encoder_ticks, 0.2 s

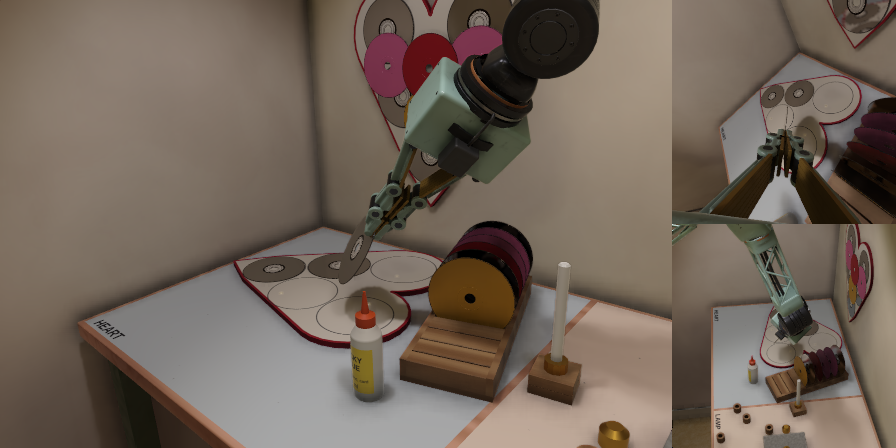R joints 8 47 113 -117 -49 76, 733 126 169, 0 68 -74, 64 -57 -52, 0. Torso joints 230. Camera 192 -330 411, 67 67 -32, 69 -72 -6
2142,2586,3333,719,1494,2917,0,230

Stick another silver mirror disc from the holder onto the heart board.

2125,2586,3366,804,1518,2953,0,230
